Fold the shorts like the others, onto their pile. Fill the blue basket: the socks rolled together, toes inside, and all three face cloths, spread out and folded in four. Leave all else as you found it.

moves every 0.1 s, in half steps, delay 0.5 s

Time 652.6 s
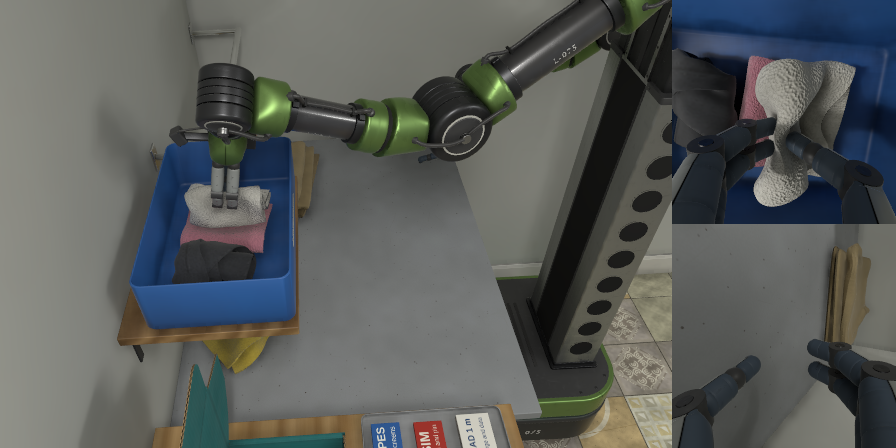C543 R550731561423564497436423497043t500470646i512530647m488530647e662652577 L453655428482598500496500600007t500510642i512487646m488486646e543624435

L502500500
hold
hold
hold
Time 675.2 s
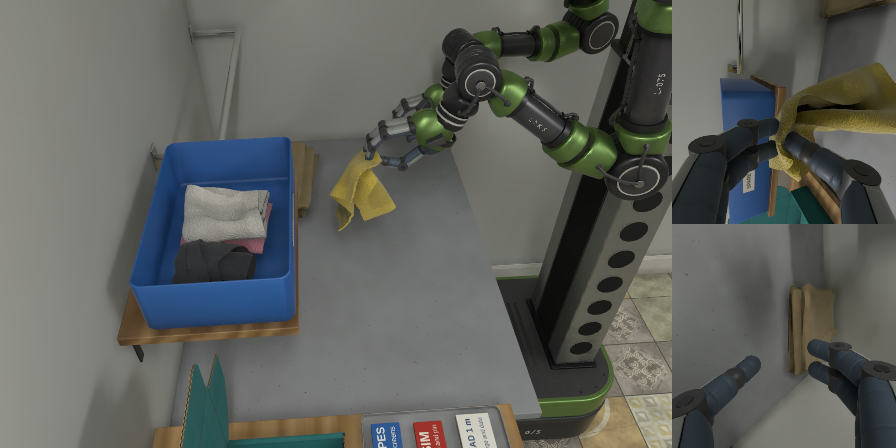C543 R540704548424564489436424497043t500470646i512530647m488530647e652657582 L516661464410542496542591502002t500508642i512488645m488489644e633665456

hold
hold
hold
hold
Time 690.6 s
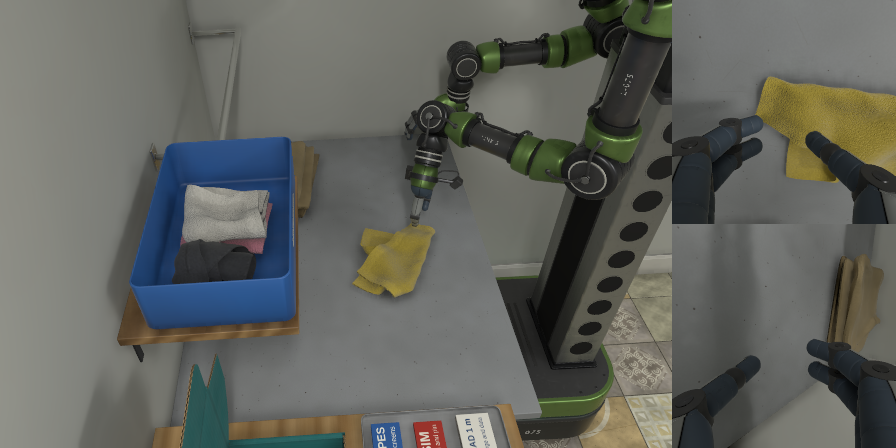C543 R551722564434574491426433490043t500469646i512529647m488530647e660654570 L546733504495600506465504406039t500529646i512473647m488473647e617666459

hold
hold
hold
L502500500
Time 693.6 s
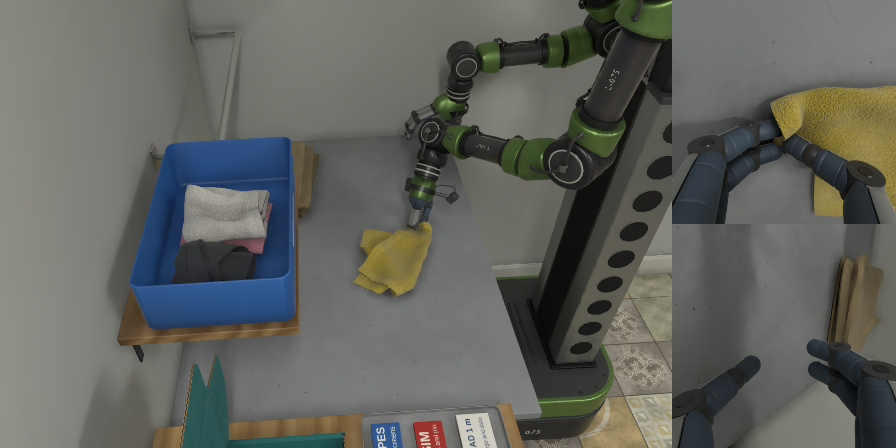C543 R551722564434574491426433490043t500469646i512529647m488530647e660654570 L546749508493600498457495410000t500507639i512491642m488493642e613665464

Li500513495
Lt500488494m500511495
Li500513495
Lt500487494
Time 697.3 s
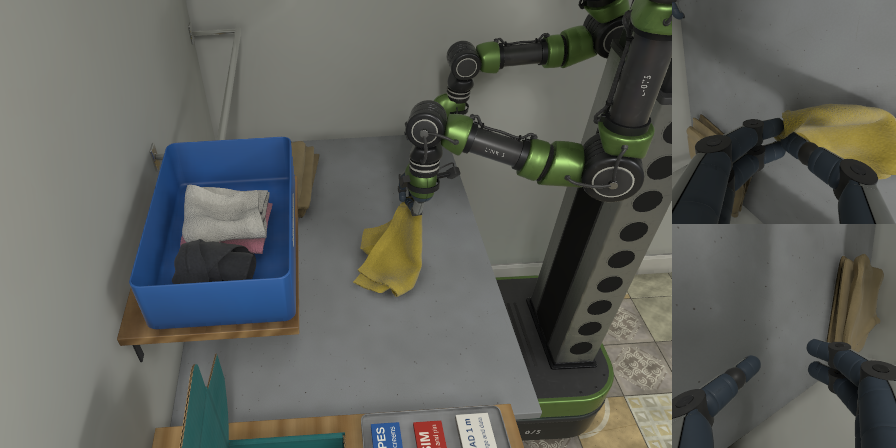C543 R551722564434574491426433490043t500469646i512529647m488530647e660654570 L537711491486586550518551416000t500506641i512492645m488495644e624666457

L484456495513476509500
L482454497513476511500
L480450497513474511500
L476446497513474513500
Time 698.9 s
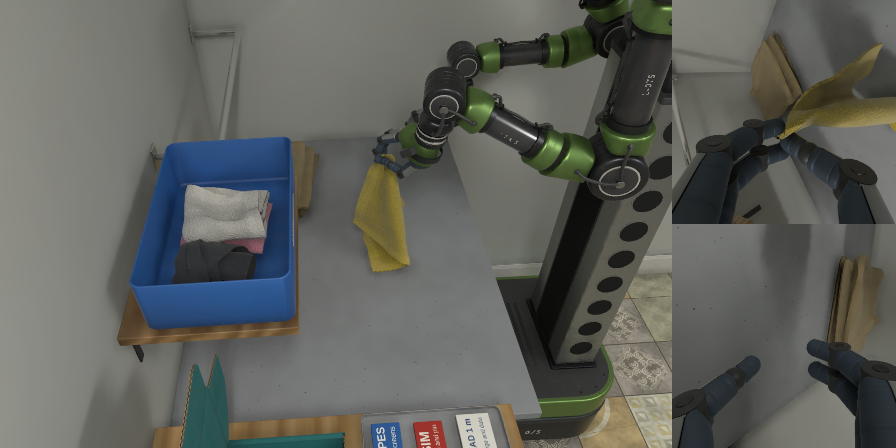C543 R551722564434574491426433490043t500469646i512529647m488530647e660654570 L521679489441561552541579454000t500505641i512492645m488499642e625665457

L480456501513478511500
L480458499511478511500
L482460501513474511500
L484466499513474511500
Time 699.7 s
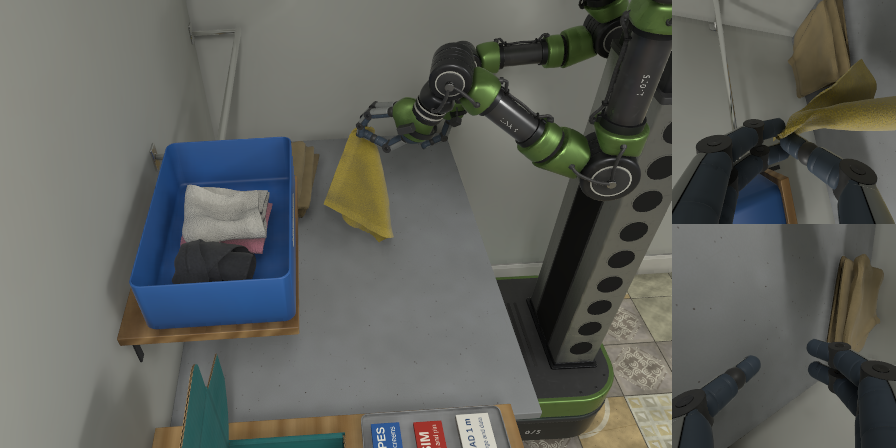C543 R551722564434574491426433490043t500469646i512529647m488530647e660654570 L512663488421546541539589477000t500505641i512493645m488499643e622666458

hold
hold
hold
hold
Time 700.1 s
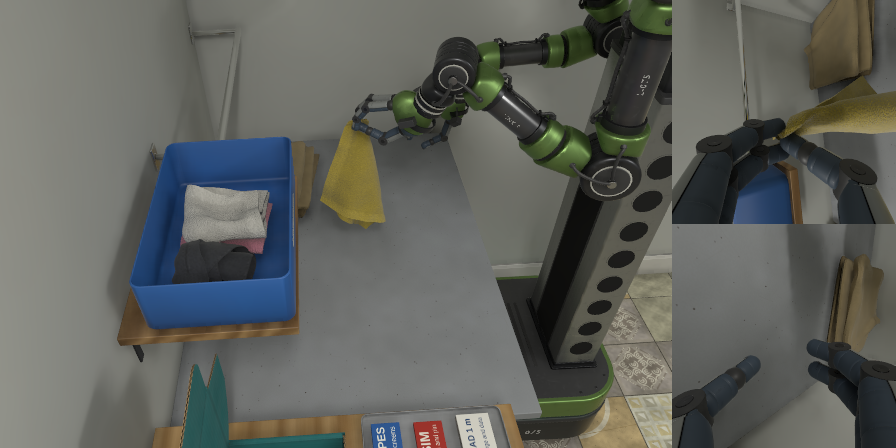C543 R551722564434574491426433490043t500469646i512529647m488530647e660654570 L510660488416541536537591484000t500505641i512493645m488499643e623666457

hold
hold
hold
hold
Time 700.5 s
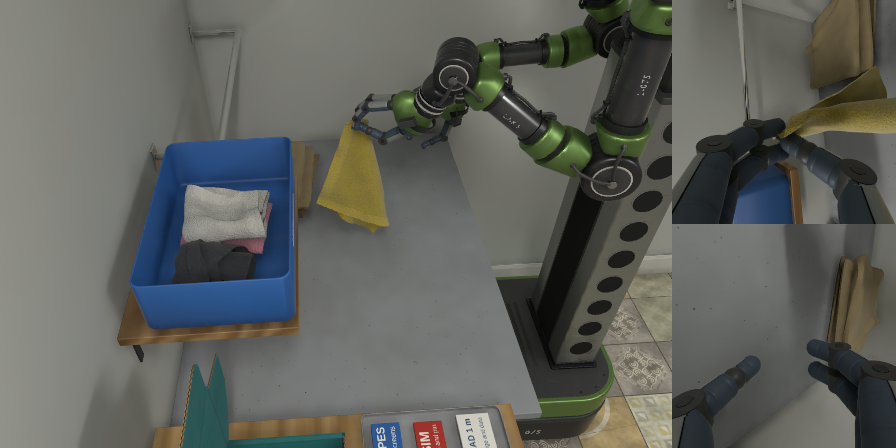C543 R551722564434574491426433490043t500469646i512529647m488530647e660654570 L510660488416540536537591484000t500505641i512493645m488499643e623666457

hold
hold
hold
hold
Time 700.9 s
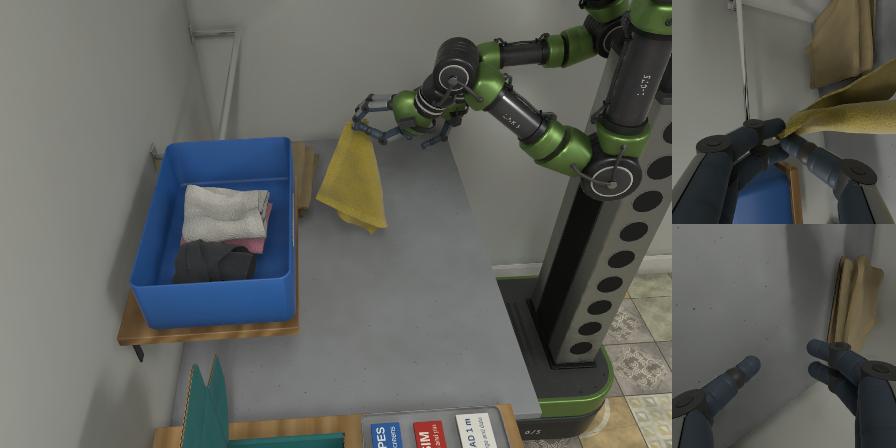C543 R551722564434574491426433490043t500469646i512529647m488530647e660654570 L510660488416540536537591484000t500505641i512493645m488499643e623666457

hold
hold
hold
hold
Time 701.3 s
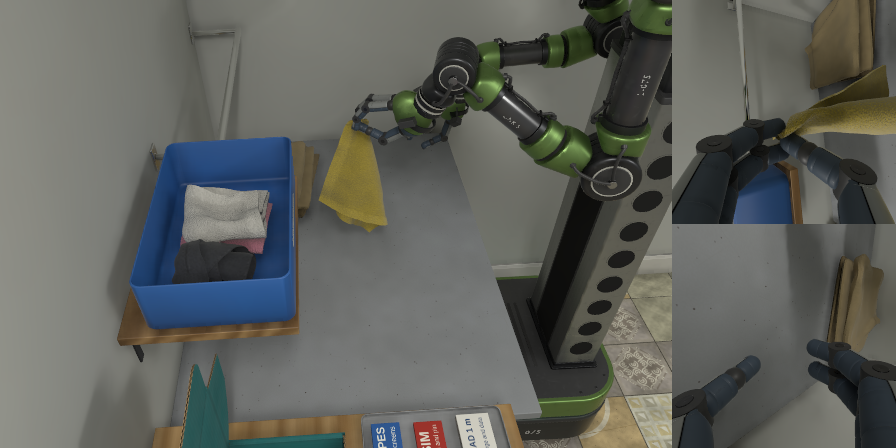C543 R551722564434574491426433490043t500469646i512529647m488530647e660654570 L510660488416540536537591484000t500505641i512493645m488499643e623666457

hold
hold
hold
hold
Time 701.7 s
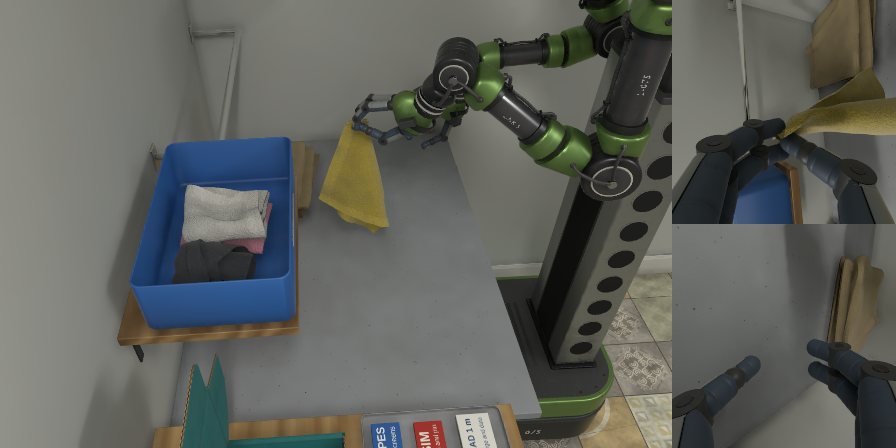C543 R551722564434574491426433490043t500469646i512529647m488530647e660654570 L510660488416540536537591484000t500505641i512493645m488499643e623666457

hold
hold
hold
hold
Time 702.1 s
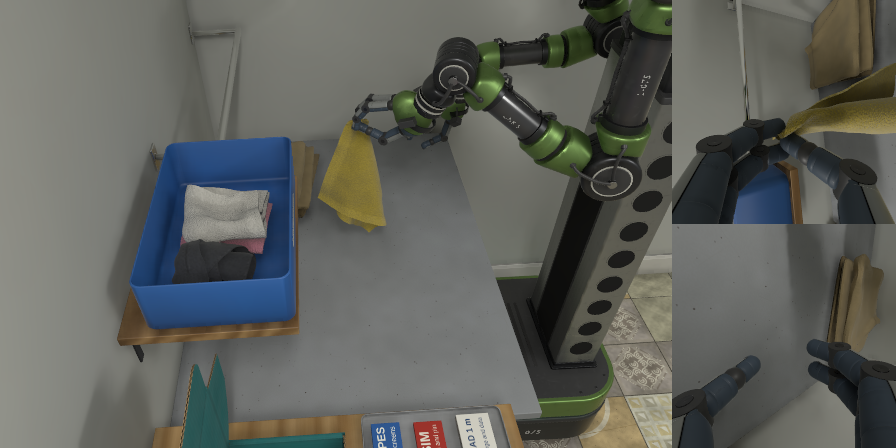C543 R551722564434574491426433490043t500469646i512529647m488530647e660654570 L510660488416540536537591484000t500505641i512493645m488499643e623666457

hold
hold
hold
hold
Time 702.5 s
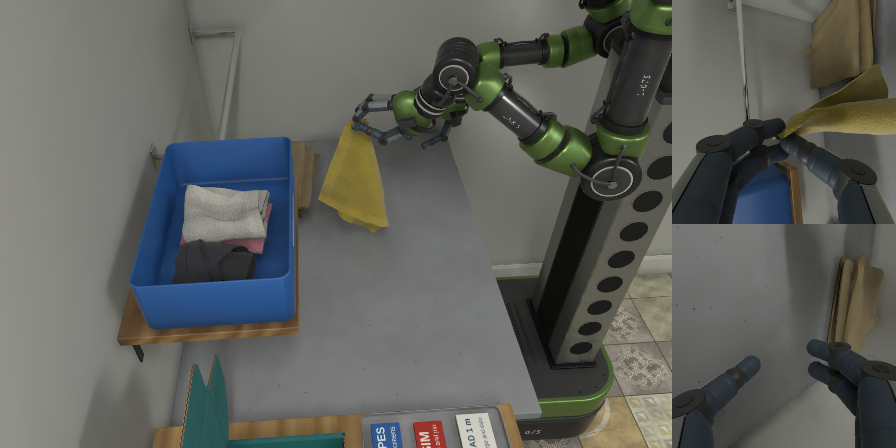C543 R551722564434574491426433490043t500469646i512529647m488530647e660654570 L510660488416540536537591484000t500505641i512493645m488499643e623666457

hold
hold
hold
hold
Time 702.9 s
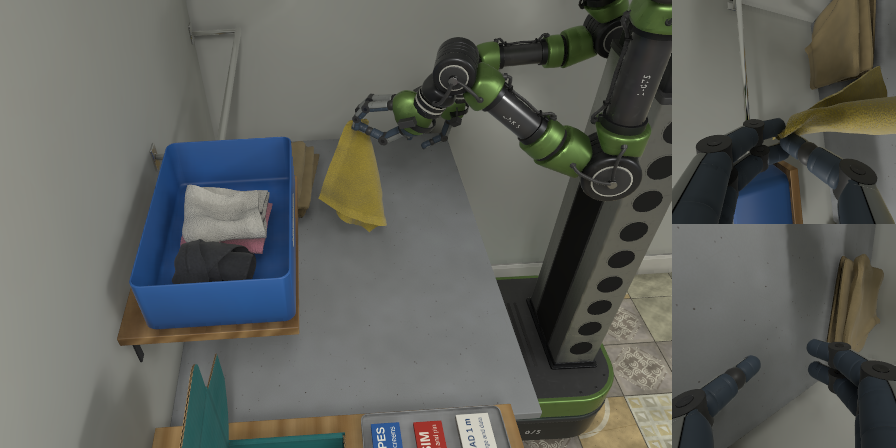C543 R551722564434574491426433490043t500469646i512529647m488530647e660654570 L510660488416540536537591484000t500505641i512493645m488499643e623666457

hold
hold
hold
hold
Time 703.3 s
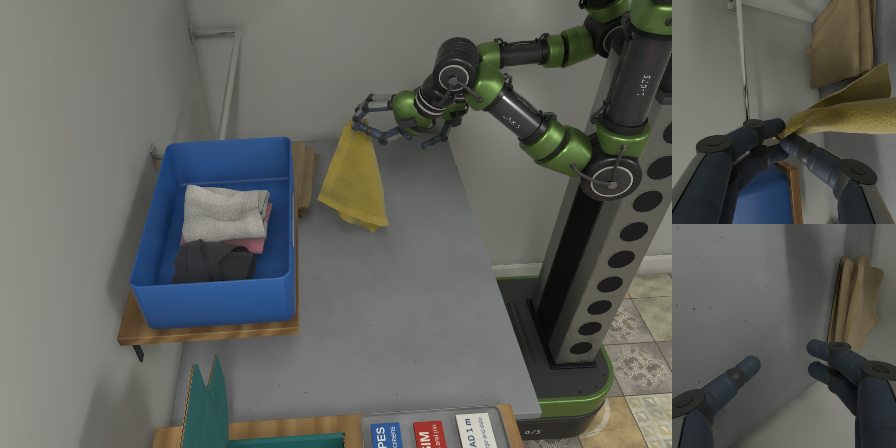C543 R551722564434574491426433490043t500469646i512529647m488530647e660654570 L510660488416540536537591484000t500505641i512493645m488499643e623666457

hold
hold
hold
hold
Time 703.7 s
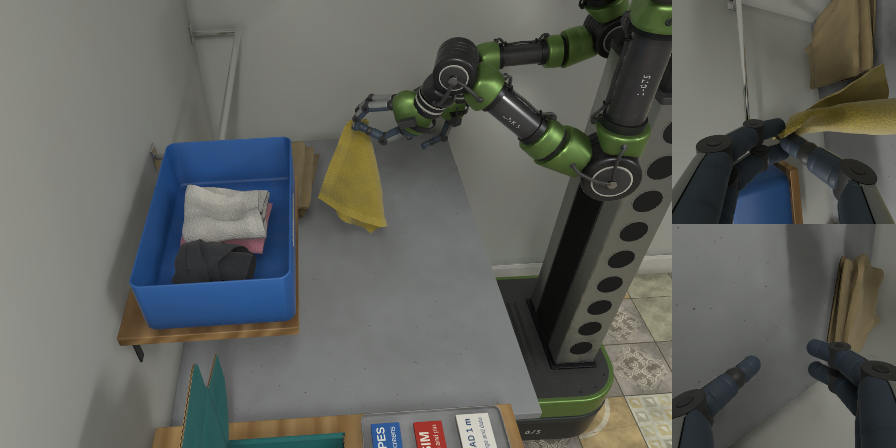C543 R551722564434574491426433490043t500469646i512529647m488530647e660654570 L510660488416540536537591484000t500505641i512493645m488499643e623666457

hold
hold
hold
hold
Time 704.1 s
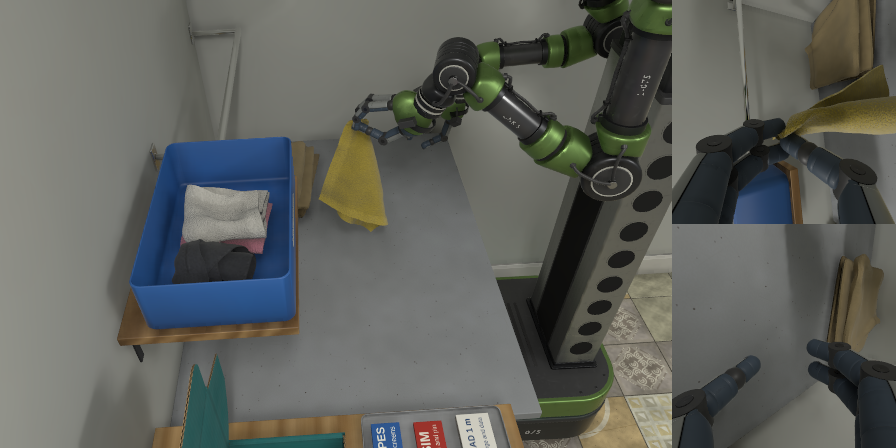C543 R551722564434574491426433490043t500469646i512529647m488530647e660654570 L510660488416540536537591484000t500505641i512493645m488499643e623666457

hold
hold
hold
hold
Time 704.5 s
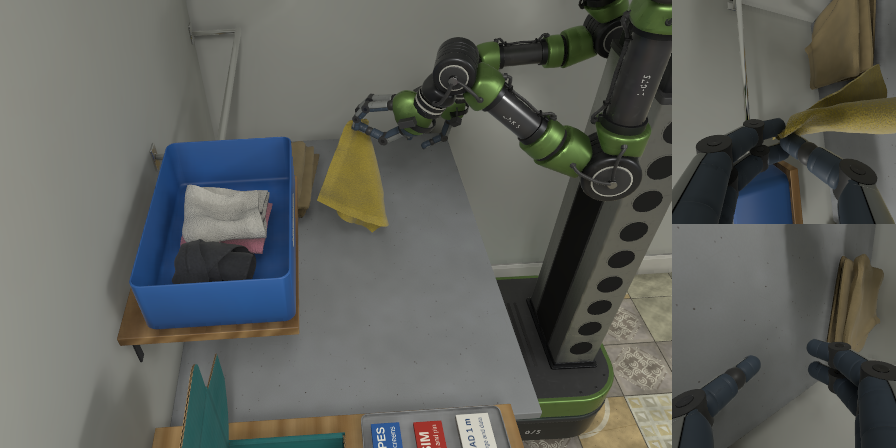C543 R551722564434574491426433490043t500469646i512529647m488530647e660654570 L510660488416540536537591484000t500505641i512493645m488499643e623666457

hold
hold
hold
R496494496492502496500
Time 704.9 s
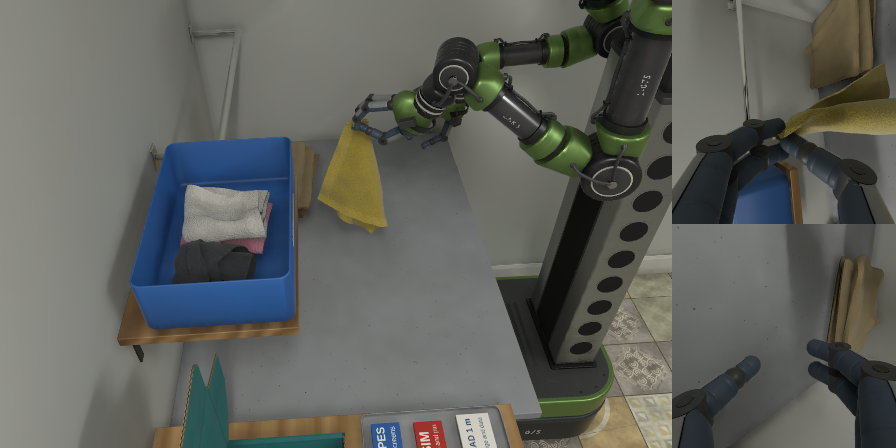C543 R551722564434574491426433490043t500469646i512529647m488530647e660654570 L510660488416540536537591484000t500505641i512493645m488499643e623666457

R487486491482502493500t500499500i500501500m500501500
R473474484471504490500
R464466476465504488500i500502500
R460464472467504490500t500499500
R464466472469504490500t500499500m500501500
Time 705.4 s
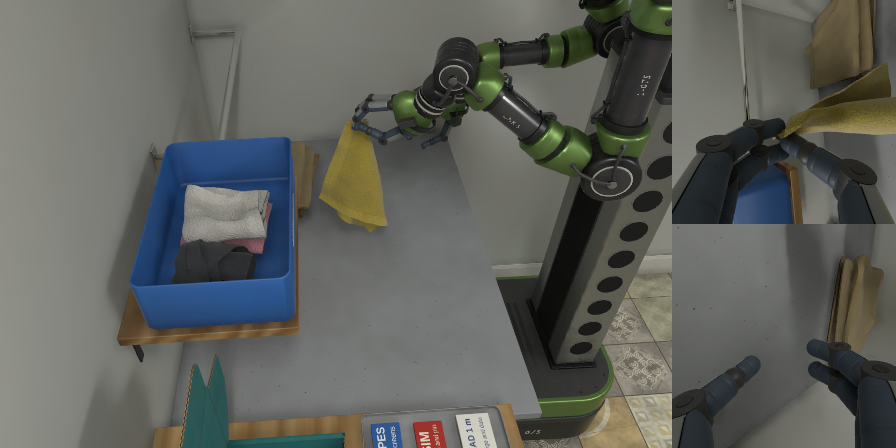C543 R551722564434574491426433490043t500469646i512529647m488530647e660654570 L510660488416540536537591484000t500505641i512493645m488499643e623666457

R466470474473504492500
R468470476475504491500t500499500
R468472476475504491500
R468472474475502491500t500499500i500501500m500501500
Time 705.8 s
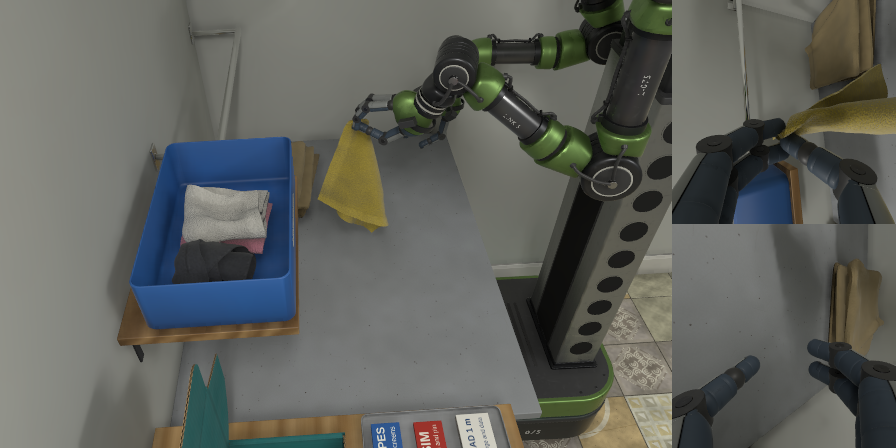C543 R547718561437576481423437502045t500469646i512530647m488530647e653657565 L510660488416540536537591484000t500505641i512493645m488499643e623666457

R468474474475502491500
R466472472473502492500t500498500i500502500m500502500
R460472466469504490500
R453472457461506488500
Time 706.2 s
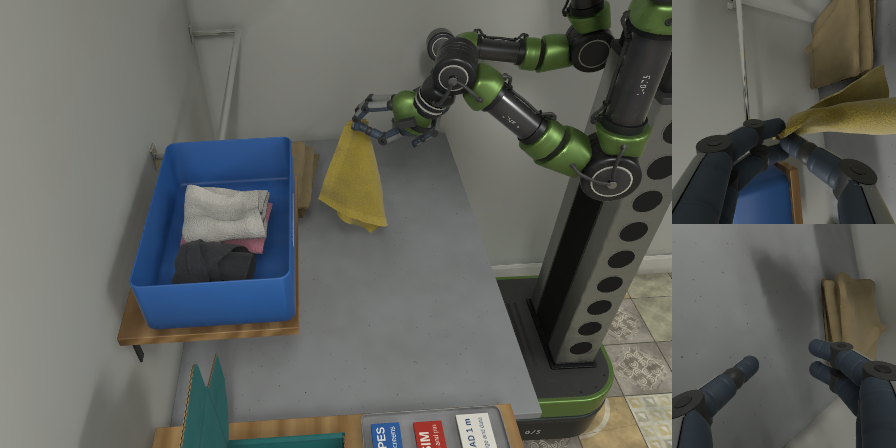C543 R542713557441575471420442513046t500468646i512531647m488531647e645660565 L510660488416541536537591484000t500505641i512493645m488499643e623666457

R447474449457506487500
R446478443455506485500
R453484447461506486500
R461488450467504488500i500501500m500501500
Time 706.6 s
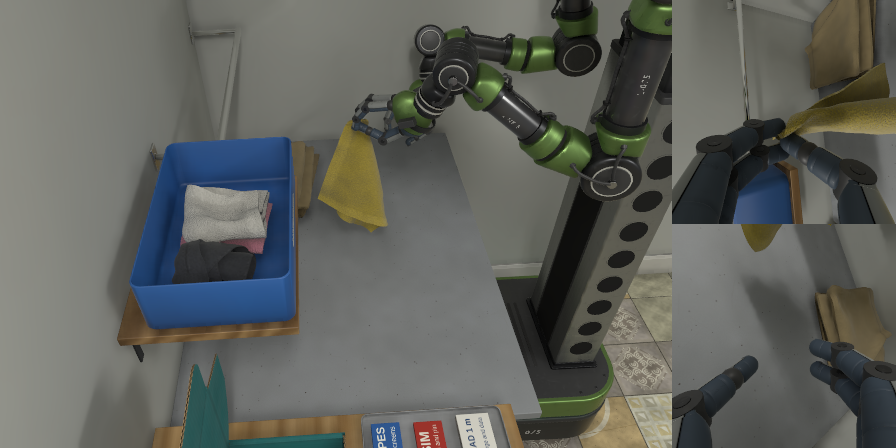C543 R536709552444573462417448522049t500467646i512532647m488532647e637663565 L510660488416541536537591484000t500505641i512493645m488499643e623666457

R469490456471504490500 L502498500
R471492458473504492500
R473494460475504491500
R471494460476502493500t500499500
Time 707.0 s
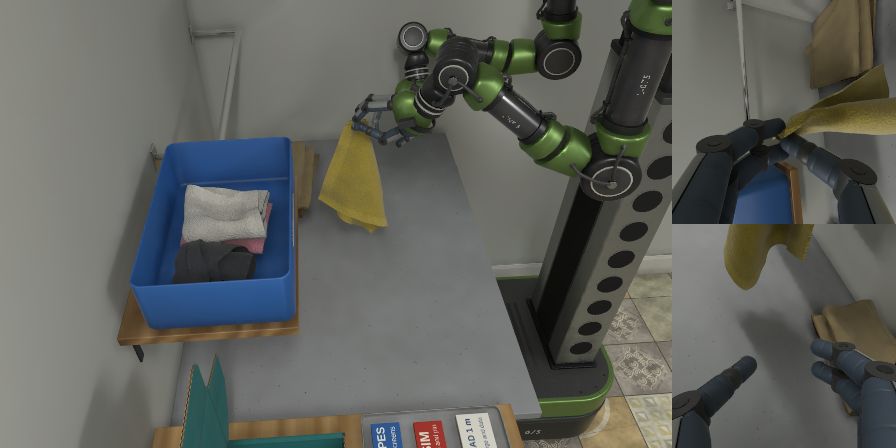C543 R528705543448567448415461535050t500466646i512533647m488533647e626665567 L510660488416541536537591484000t500505641i512493645m488499643e623666457

R473494460476502493500
R471494460475504491500i500501500m500501500
R469494454471504490500t500499500
R467494450467506488500t500499500
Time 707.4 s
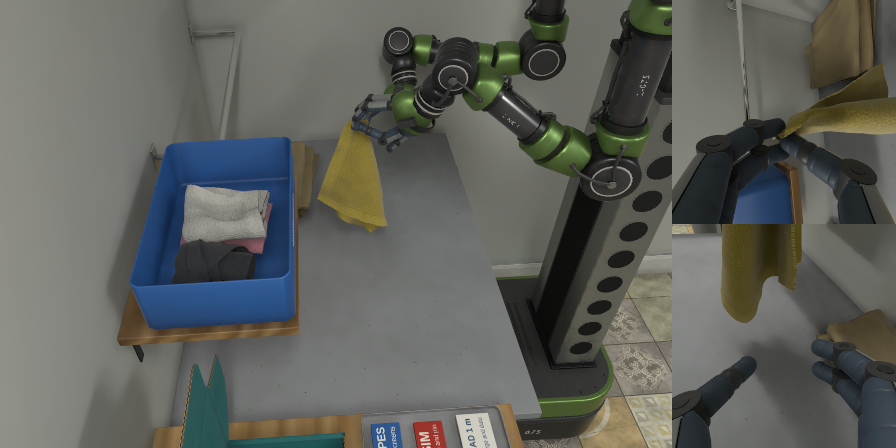C543 R522704536450561438414473543051t500466646i512533647m488533647e620666568 L510660488416541536537591484000t500505641i512493645m488499643e623666457

R469494454465506490500m500501500
R478496465469504490500
R487496479478502493500
hold
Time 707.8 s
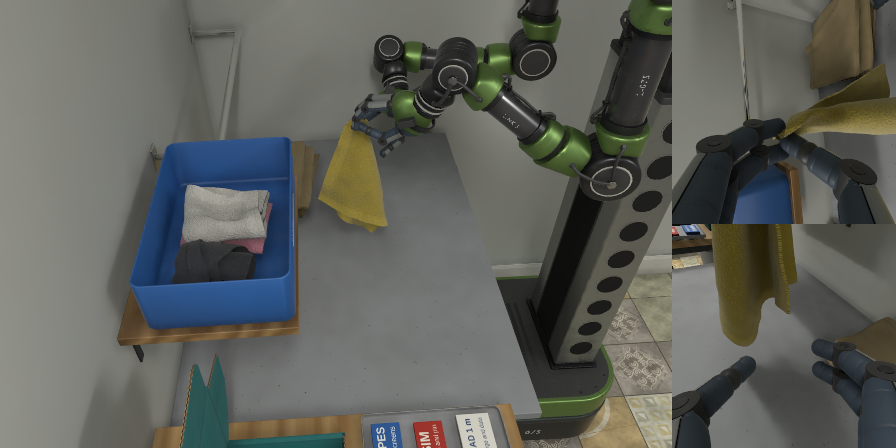C543 R517703529452554431414483547052t500465645i512534647m488534647e614666568 L510660488416541536537591484000t500505641i512493645m488499643e623666457

R500498496
hold
hold
hold
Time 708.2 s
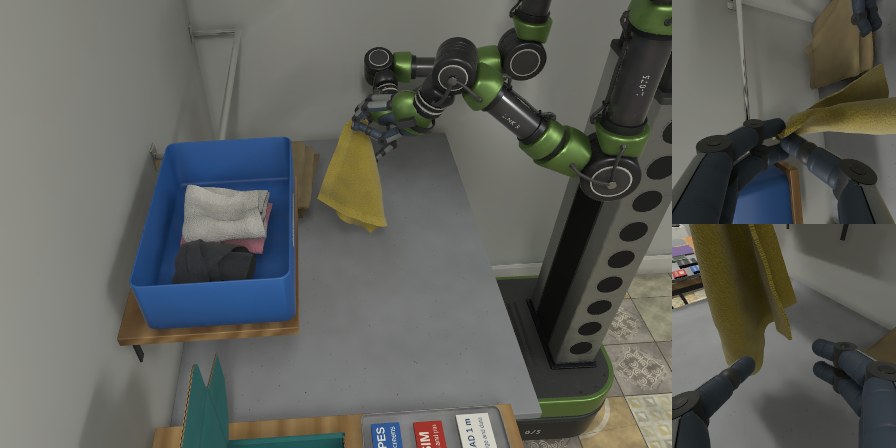C543 R512702522453544424414497552053t500464645i512534647m488535647e609666569 L510660488416541536537591484000t500505641i512493645m488499643e623666457

hold
hold
R504498500
hold
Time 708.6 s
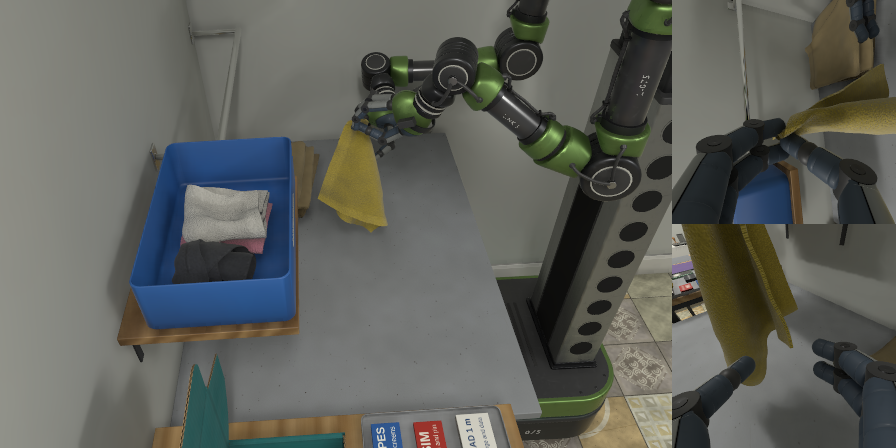C543 R512702521453542422414500552053t500464645i512534647m488535647e608666569 L510660488416541536537591484000t500505641i512493645m488499643e623666457

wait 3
R497502490
R493504478
R486508463
R481510451
R476512441
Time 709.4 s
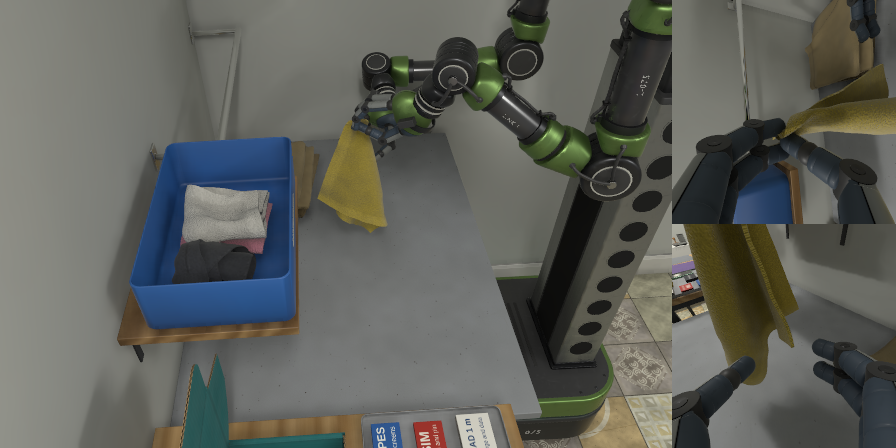C543 R512702521453542422414500552053t500464645i512534647m488535647e609666569 L510660488416541536537591484000t500505641i512493645m488499643e623666457

R474512439
R479512447
R485508459
R493504476
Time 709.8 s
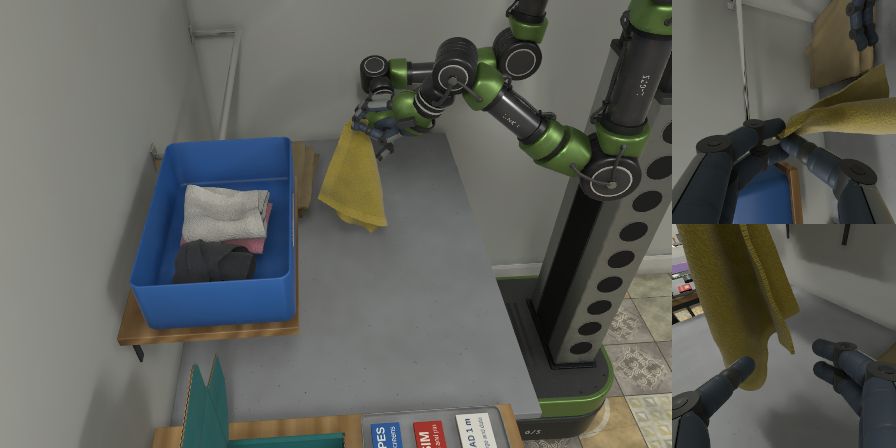C543 R510703516453542422414500552053t500464645i512534647m488535647e606665568 L510660488416541536537591484000t500505641i512493645m488499643e623666457

R497502488
hold
hold
hold
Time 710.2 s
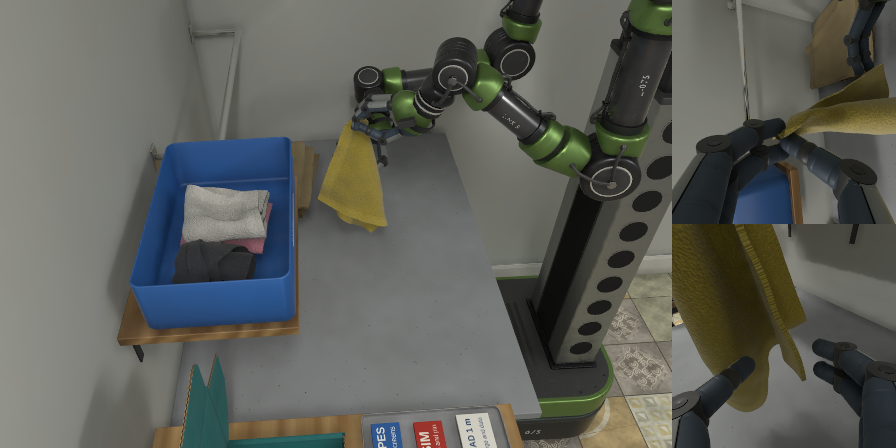C543 R506705508453542422414500552053t500464645i512534647m488535647e602665567 L510660488416541536537591484000t500505641i512493645m488499643e623666457

Ri500499500m500499500
R500498500t500505499i500496499m500496499
R498498502t500503500i500496500m500496500
R498500502t500505499i500496499m500496499
R498500500t500512497i500490498m500491498
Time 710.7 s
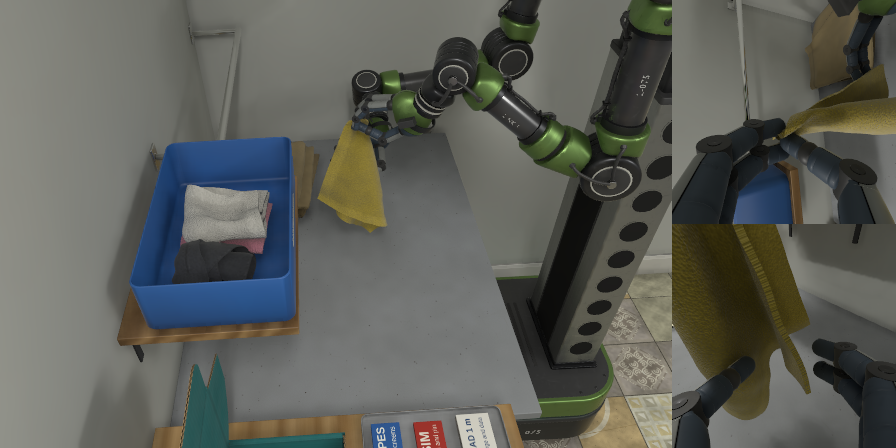C543 R506705506453542422414500552053t500464645i512534647m488535647e601665567 L510660488416541536537591484000t500505641i512493645m488499643e623666457

R498500500t500504500i500495500m500495500
Rt500503501i500496501m500496501
R498500500t500501502i500497501m500497501
Rt500503501i500496500m500496500
R498500500t500502500i500499500m500499500
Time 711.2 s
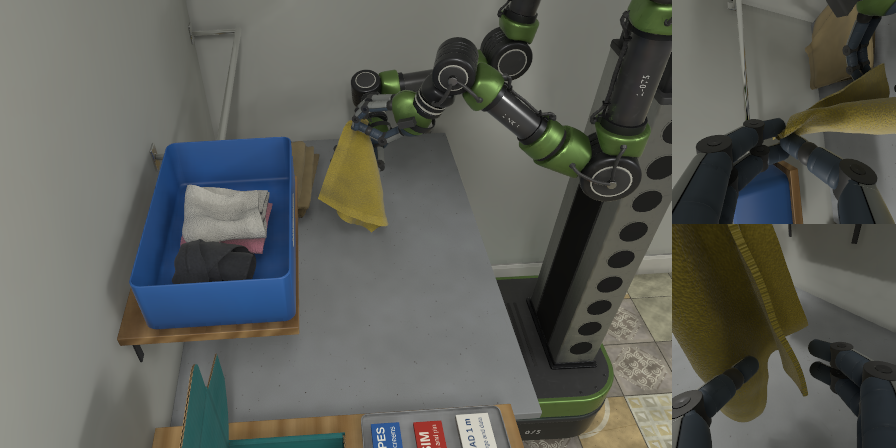C543 R505706506453542422414500552041t500471644i512529646m488529646e600665567 L510660488416541536537591484000t500505641i512493645m488499643e623666457

Rt500506498i500495499m500495499
Rt500502500i500499500m500498500
Rt500504499i500497499m500497499
Rt500501501i500498500m500498500
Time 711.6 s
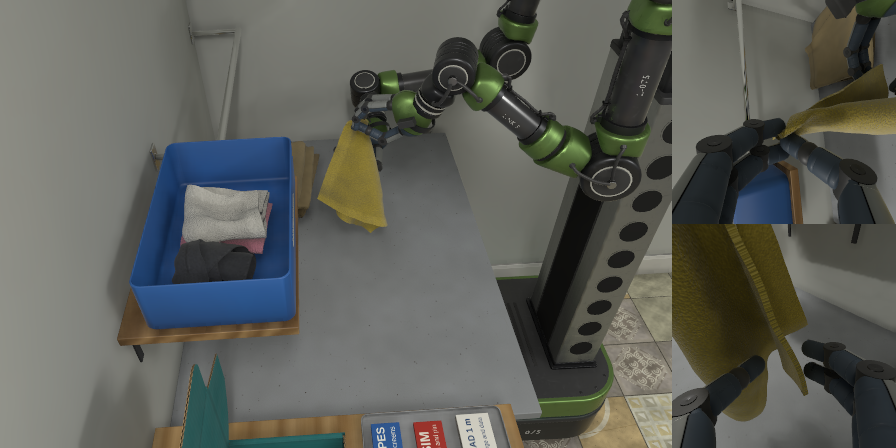C543 R504706506453542422414500552032t500475645i512523647m488524646e600665567 L510660488416541536537591484000t500505641i512493645m488499643e623666457

Rt500503499i500497499m500497499
Rt500510497i500491498m500492498
Rt500501500i500500501m500500501
Rt500506498i500496499m500496499
Rt500495503i500503502m500502502
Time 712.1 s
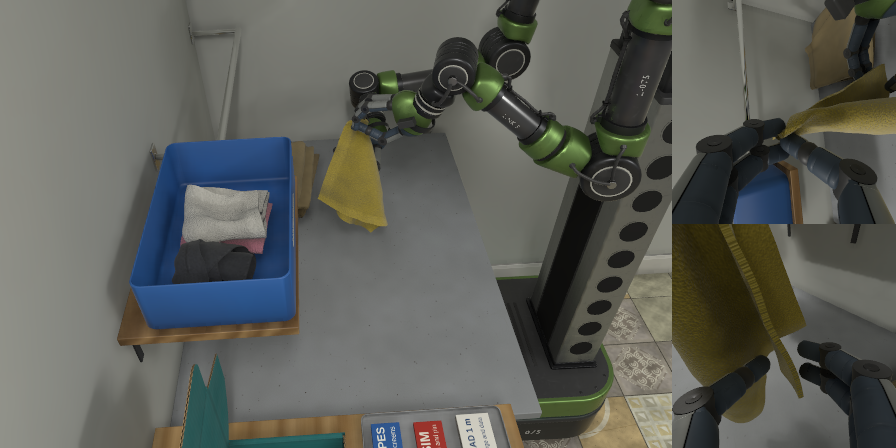C543 R504706506453542422414500552023t500480645i512520646m488520646e599664567 L510660488416541536537591484000t500505641i512493645m488499643e623666457

Rt500497502i500501501m500501501
Rt500502500i500497500m500497500
Rt500501500i500499500m500499500
Rt500507497i500495498m500495498
Rt500499500i500501500m500501500
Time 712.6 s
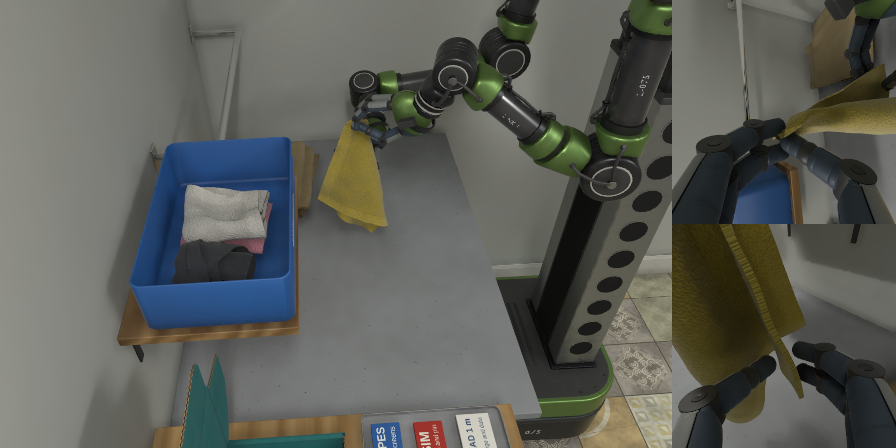C543 R504706506453542422414500552014t500485643i512516645m488516645e599664567 L510660488416541536537591484000t500505641i512493645m488499643e623666457

Rt500505499i500495499m500496499
Rt500510496i500491497m500491497
Rt500518491i500485494m500485494
Rt500497502i500502501m500502501
Rt500499501i500500501m500500501
Rt500504499i500496499m500496499
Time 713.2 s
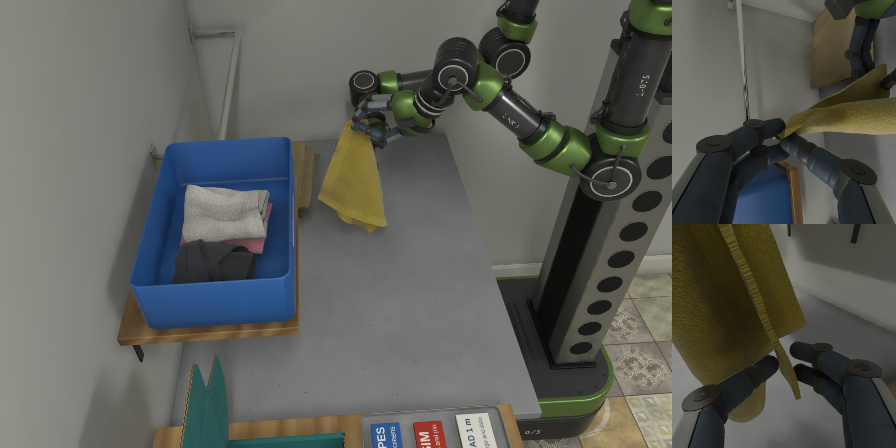C543 R504706506453542422414500552011t500486644i512514646m488515645e599664567 L510660488416541536537591484000t500505641i512493645m488499643e623666457

hold
Rt500511495i500491497m500491497
Rt500512494i500491496m500491496
Rt500515492i500488495m500488495
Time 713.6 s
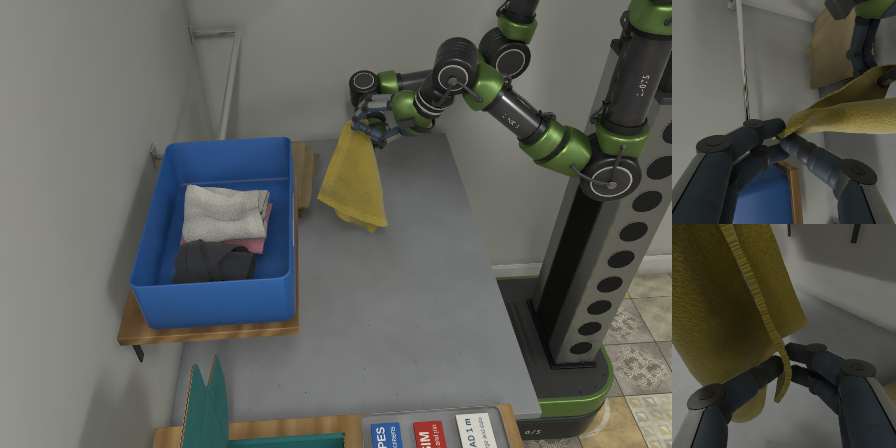C543 R504706506453542422414500552003t500490643i512510645m488511645e599664567 L510660488416541536537591484000t500505641i512493645m488499643e623666457

Rt500516491i500487494m500487494
hold
Rt500515492
hold
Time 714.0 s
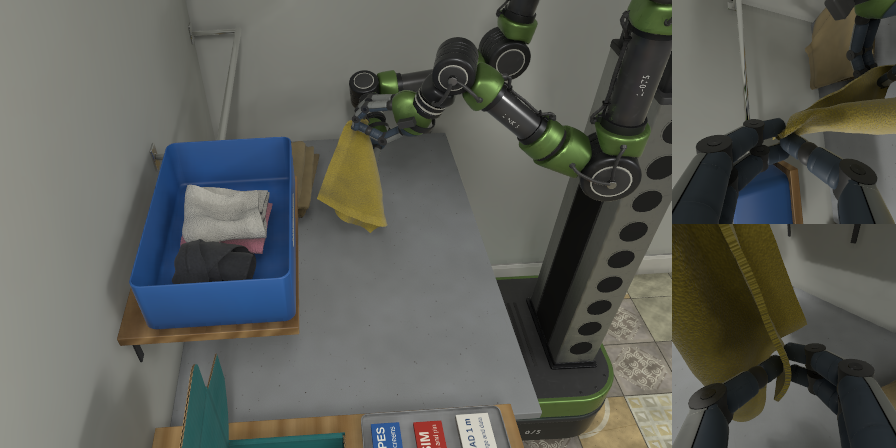C543 R504706506453542422414500552000t500493642i512507644m488509644e599664567 L510660488416541536537591484000t500505641i512493645m488499643e623666457

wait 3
R504494506508500504500 L504500498500498500500
R507490512517500509500 L506502494500496498500
R511484521525500513500 L511504489498494498500
R516480531529500516500 L515506485498492498500
R518474537533498518500 L519510483498492498500
R523472541537498520500t500515492 L521512479500492498500
R524470539539498522500 L523512479500490496500
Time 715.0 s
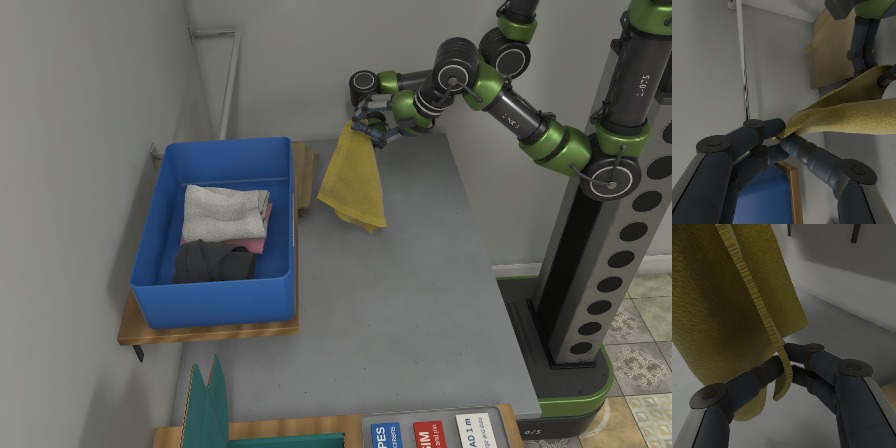C543 R504705507453543423414498552000t500494642i512506644m488508644e600665567 L510660488416541535537591484000t500505641i512493645m488499643e623666457

R528468534539498522500 L525514476500490496500
R532468528539498522500 L527516476498490494500
R534466524537498520500 L529518476498492494500
R537464520537498520500 L533520476498492492500
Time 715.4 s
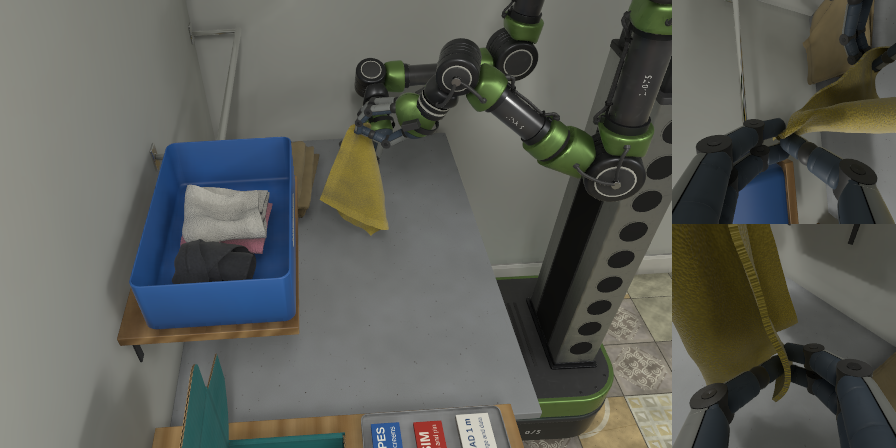C543 R506703512449551431415482550000t500494642i512506644m488508644e606665568 L512661486415542532539591485000t500505641i512493645m488499643e626665457

R541462518539498522500 L536522474498490492500
R547462515539498522500 L540524473498490492500
R553462513539498522500 L544526473498490492500
R555462511539498522500 L547528475497490490500
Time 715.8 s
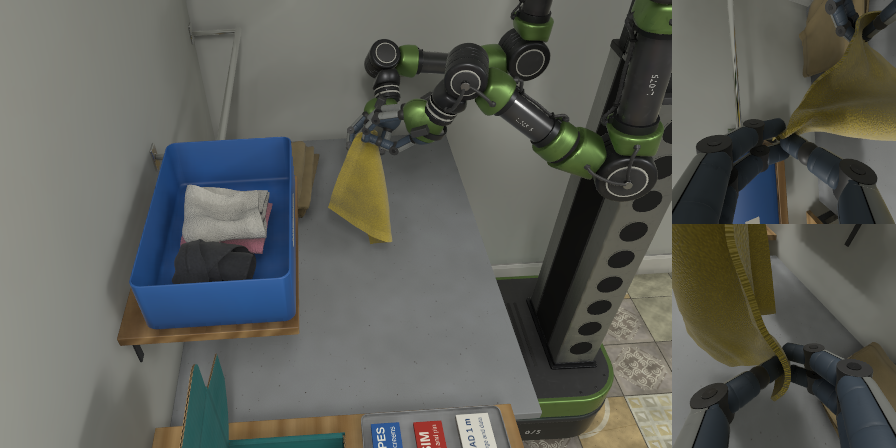C543 R510698517443558442418462542000t500494642i512507644m488508644e614666568 L515664482414544527542590487000t500505641i512493645m488499643e631665456

R557462509539498522500 L549530477499490490500
R564464506537498520500 L555532481503490488500
R572466504537498520500 L563536482507490488500
R580468501535498520500 L571538486511490487500
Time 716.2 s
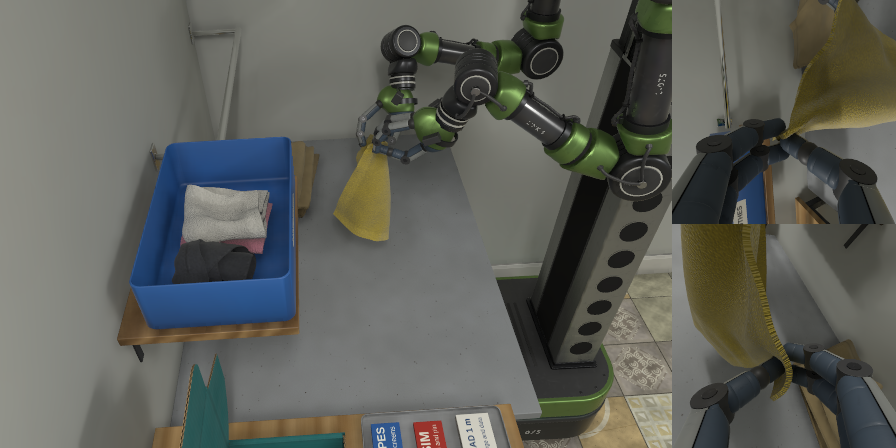C543 R517692520437563454423445531000t500494641i512507644m488508644e622665570 L521668477415548522547588488000t500505641i512493645m488499643e637664455

R582468501535498520500 L575540487513490487500
R572472502531498518500 L567536488513492489500
R556478501527500516500 L554528493511494491500
R532486500519500511500 L532516496508496494500
